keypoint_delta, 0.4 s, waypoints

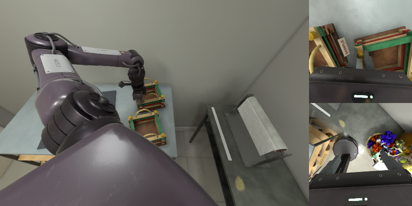R 470 280 -129, 0 100 0, 64 0 -77, 110. L -90 594 477, 0 100 -1, 6 1 100, 17. Base. Head 50 52. Camera 695, 0 79 61, 100 0 0

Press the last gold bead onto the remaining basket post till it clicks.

R500500499 L499504499503499516501500486 B500500500 E499500
